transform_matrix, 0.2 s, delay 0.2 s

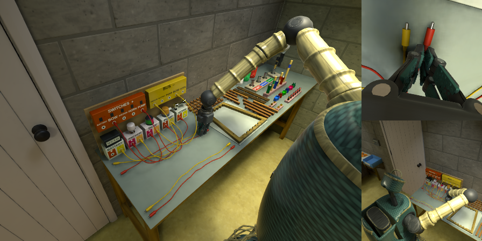R 676 -131 19, 0 9 -100, -100 -2 0, 5. Camera 100 458 762, 63 -46 -63, -59 -81 1
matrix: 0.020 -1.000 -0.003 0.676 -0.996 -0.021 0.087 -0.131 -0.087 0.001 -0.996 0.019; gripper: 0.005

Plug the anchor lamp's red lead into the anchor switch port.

matrix: 0.038 -0.999 -0.005 0.669 -0.995 -0.038 0.087 -0.128 -0.087 0.002 -0.996 0.040; gripper: 0.000
